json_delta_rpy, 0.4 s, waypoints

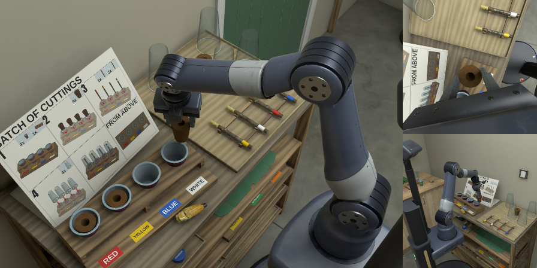R 526 113 194, 12 -17 -98, -81 -58 0, 52. Base. Camera -55 625 1139, 43 -44 -79, -71 -71 1

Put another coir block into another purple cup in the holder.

{"arm": {"position": {"x": -3.0, "y": 109.3, "z": 10.8}, "rotation": {"roll": 0.1, "pitch": 0.4, "yaw": 11.4}, "grip": 0.42}, "base": {"forward": 0.2, "left": -0.1, "turn_left": 0.0}}
